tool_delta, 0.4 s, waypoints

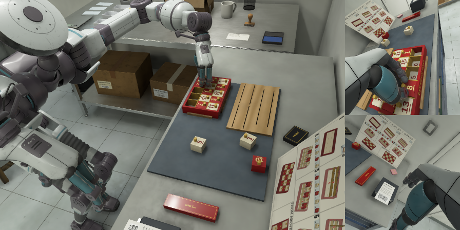R -258 482 345, -1 100 0, 93 1 -36, 119, tips 21 -14 152, 30 130 154, 6 130 155. L 69 700 1040, -4 100 -1, -24 0 97, 12, tips 21 -42 153, 34 -74 154, 9 -75 154. Base. Camera 765, -6 65 76, 100 9 0

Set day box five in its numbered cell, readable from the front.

Rt500500500 L500500494500500500502t500501500i500499500m500499500 B500500500
